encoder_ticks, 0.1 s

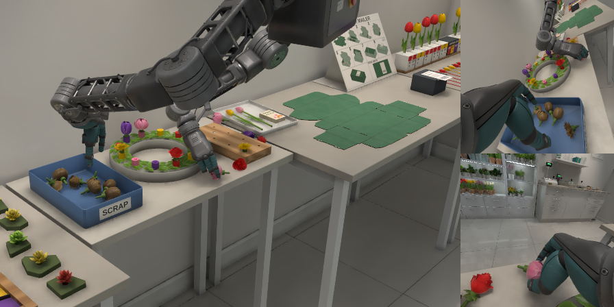R joints 28 0 -74 59 72 -82 -71, 225 76 28, -32 -28 -90, -65 76 -1, 20, tips 15 21 124, 15 70 125, 6 44 70, -10 40 62. L joints -1 65 -19 92 101 -59 -77, 418 398 166, 0 -1 -100, -32 95 -1, 48, tips 15 -4 124, 15 -89 125, 6 -44 74, -10 -40 66. Torso joints 531. Base. Camera -508 1560 866, 38 -82 -43, -90 -44 4
2367,2042,1207,2721,2866,1119,1237,20,15,21,124,15,70,125,6,44,70,-10,40,62,2041,2788,1827,3099,3199,1378,1172,48,15,-4,124,15,-89,125,6,-44,74,-10,-40,66,531,0,0,2048

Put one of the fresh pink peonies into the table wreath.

2368,2053,1209,2752,2866,1109,1256,5,16,39,120,17,53,121,6,44,67,-10,40,59,2041,2787,1826,3099,3199,1378,1172,48,15,-3,124,15,-90,126,6,-44,74,-10,-40,65,531,0,0,2048
